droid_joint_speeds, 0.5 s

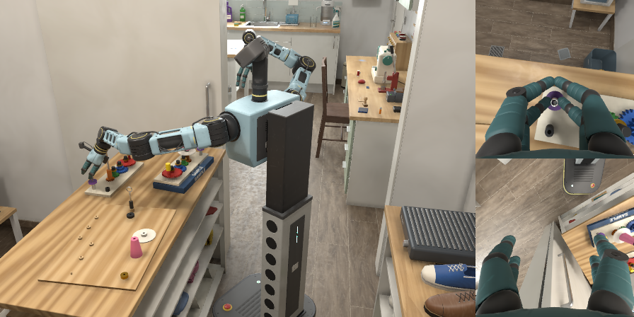R joints 138 67 -103 102 -65 116 129, 392 -330 397, 0 0 -100, 0 100 0, 112, tips 19 -66 131, 19 66 131, -19 66 131, -19 -66 131. L joints 75 51 -83 64 -123 62 -32, 654 465 99, 42 32 -85, 60 -80 0, 0, tips 19 6 131, 19 -7 131, -19 -13 132, -19 12 131. Torso joints 753. Base. Camera -975 1264 979, 61 -67 -43, -74 -67 -1

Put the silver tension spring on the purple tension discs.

[0.00, 0.00, 0.00, 0.00, 0.00, 0.00, 0.00, 0.00, 0.000, 0.000, 0.000, 0.000, 0.000, 0.000, 0.000, 0.000, 0.000, 0.000, 0.000, 0.000, -0.02, -0.01, 0.00, -0.02, -0.01, -0.02, 0.00, 1.00, 0.000, 0.000, 0.000, 0.000, 0.000, 0.000, 0.000, 0.000, 0.000, 0.000, 0.000, 0.000, 0.000, 0.000, 0.000, 0.000]
